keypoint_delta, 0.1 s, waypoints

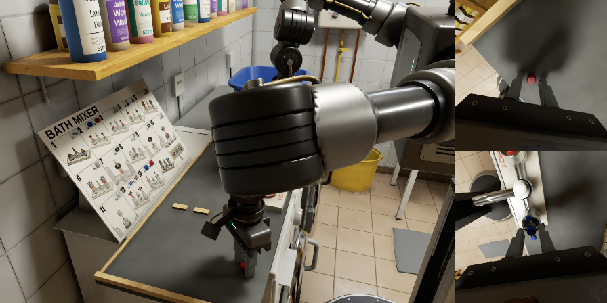R 148 409 892, 0 100 0, -95 0 32, 29. L 31 530 511, 0 100 0, -45 0 89, 32. Base. Camera 1407, 0 47 88, 100 1 0

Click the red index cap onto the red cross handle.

R500494500 L499500499513500481491500524 B501500500
